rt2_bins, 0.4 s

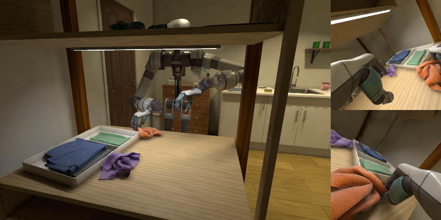R 598 -200 856, 28 -27 -92, 65 -65 39, 0, tips 20 46 154, 31 63 155, 6 61 155. L 650 165 1052, 32 -27 -91, -70 58 -42, 62, tips 21 -17 153, 30 -99 154, 6 -100 154. Base. Camera 1846 365 1383, -93 -25 -27, -25 97 0

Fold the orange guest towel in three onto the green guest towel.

0 128 131 157 128 128 128 254 128 128 128 128 128 128 128 128 128 128 128 128 128 128 128 122 128 128 128 128 128 128 128 128 128 128 128 128
